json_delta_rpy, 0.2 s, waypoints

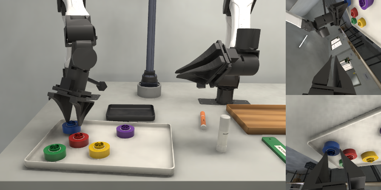R 387 -199 840, 32 -20 -93, 27 96 -12, 37. L 407 91 992, 39 -92 6, 68 24 -70, 10. Camera 1082 33 1152, -95 -5 -31, -6 100 2

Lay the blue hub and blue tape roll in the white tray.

{"right": {"position": {"x": 0.5, "y": 0.2, "z": -4.3}, "grip": 0.48}, "left": {"position": {"x": 0.0, "y": -0.1, "z": 0.0}, "rotation": {"roll": 0.0, "pitch": -0.1, "yaw": -0.1}}}
